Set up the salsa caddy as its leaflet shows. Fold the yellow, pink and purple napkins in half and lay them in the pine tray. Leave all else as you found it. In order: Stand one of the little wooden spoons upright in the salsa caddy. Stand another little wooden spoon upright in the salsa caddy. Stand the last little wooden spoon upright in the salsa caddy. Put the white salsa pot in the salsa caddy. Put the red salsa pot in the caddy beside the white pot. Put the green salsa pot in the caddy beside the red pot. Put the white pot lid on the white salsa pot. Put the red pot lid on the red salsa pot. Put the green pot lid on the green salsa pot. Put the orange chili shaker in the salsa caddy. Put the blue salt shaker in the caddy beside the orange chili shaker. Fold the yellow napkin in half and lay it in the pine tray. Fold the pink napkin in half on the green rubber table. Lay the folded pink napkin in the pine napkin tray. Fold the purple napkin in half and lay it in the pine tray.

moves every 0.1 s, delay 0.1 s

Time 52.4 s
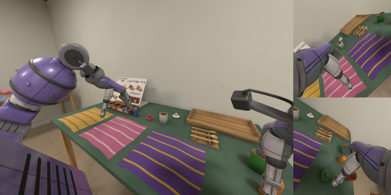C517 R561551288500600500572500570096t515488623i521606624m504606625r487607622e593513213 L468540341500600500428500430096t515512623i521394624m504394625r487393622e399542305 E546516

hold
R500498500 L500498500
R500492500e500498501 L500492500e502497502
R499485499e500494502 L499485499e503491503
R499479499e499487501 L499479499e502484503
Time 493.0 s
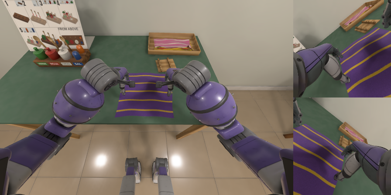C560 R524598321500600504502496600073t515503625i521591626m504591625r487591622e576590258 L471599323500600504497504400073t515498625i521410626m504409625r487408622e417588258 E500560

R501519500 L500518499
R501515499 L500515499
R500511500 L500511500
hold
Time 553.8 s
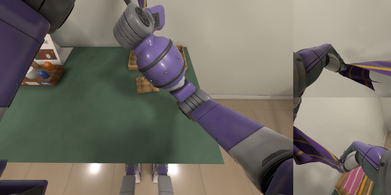C560 R497543364467537587592495538000t515537625i521553626m504551626r488551622e539576286 L489495381434554552460533414000t517460625i518447626m505452626r487453622e454510303 E500560

Rt500509499i500493498r500495500
Rt500511497i500494498m500496498r500497500
Rt502522492i499489495m500493496
Rt503532485i498482492m501489494
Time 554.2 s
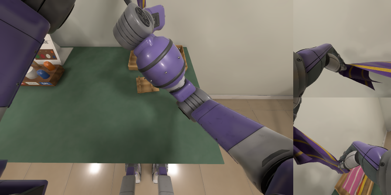C560 R497543364467537587592495538000t515538626i522552626m504550627r488547622e539576286 L489495381434554552460533414000t517460625i518447626m505452626r487453622e454510303 E500560

Rt504534484i497481492
Rm501489494
R500500501
Rm501488494
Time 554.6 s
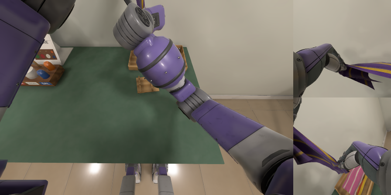C560 R497542365467537587592495538000t513539625i523550626m502550626r488547622e539575286 L489495381434554552460533414000t517460625i518447626m505452626r487453622e454510303 E500560

R500501501t505533485i496483492
hold
hold
hold
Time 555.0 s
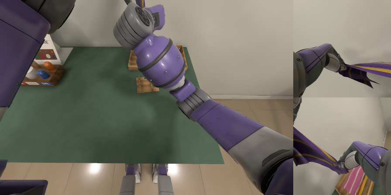C560 R497542365467537587592495538000t513540625i521551626m503550627r488547622e539575286 L489495381434554552460533414000t517460625i518447626m505452626r487453622e454510303 E500560

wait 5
L500499500
hold
hold
hold
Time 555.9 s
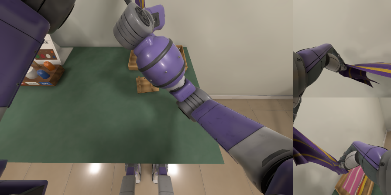C560 R497542365467537587592495538000t513540625i521551626m503550627r488547622e539575286 L489495381433554552460533414000t517460625i519447626m505452626r487453622e454510303 E500560

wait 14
R502501501500499498500 L499500501500500498500
R505500502500498496500 L499502501500500497500
R508500503499497495500 L498503501500500496500
R511500503498497494500 L498504502500500495500
R512499504498496492500 L498505503500500495500
